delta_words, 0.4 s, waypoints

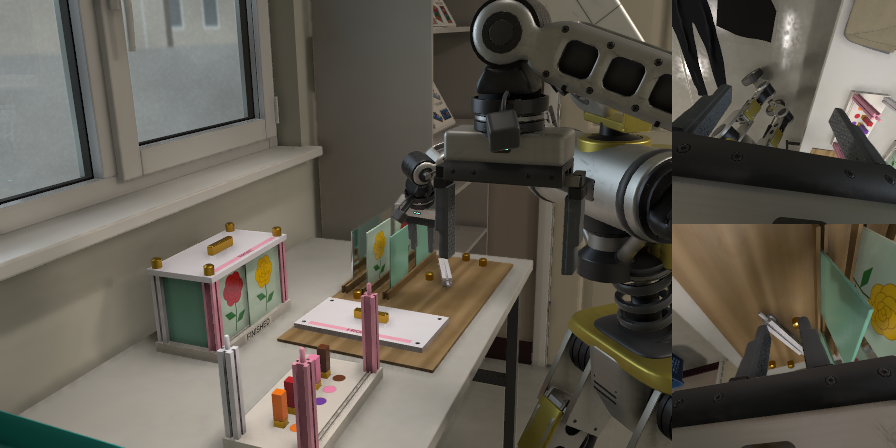R 184 487 1488, 8 95 31, -89 -8 45, 32. L 157 213 617, 0 100 0, -86 0 51, 110. Base. Camera 626, -1 28 96, 100 4 0

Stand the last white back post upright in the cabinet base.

R right 70 down 65 away 129 tipaway 5 ccw 21 tipright 6 L right 0
